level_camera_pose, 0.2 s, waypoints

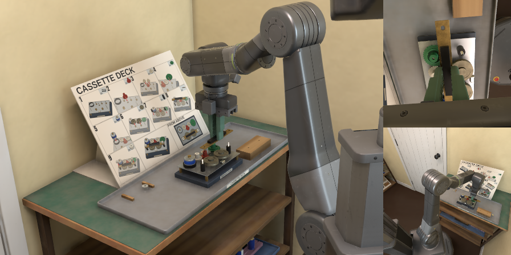R 46 630 1384, 0 100 0, 81 0 -59, 11. Base. Camera 1531, -2 40 92, 100 4 0
R512657596500600500581500441011 B500500500

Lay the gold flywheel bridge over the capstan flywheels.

R511658587500600500580500440007
